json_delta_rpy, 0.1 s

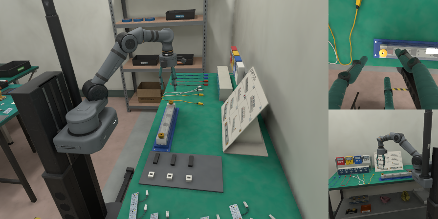R 396 450 179, 1 0 -100, 72 -70 1, 79. Base. Camera 599 -778 734, -17 85 -50, 98 16 -7

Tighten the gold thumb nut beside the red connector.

{"done": true}
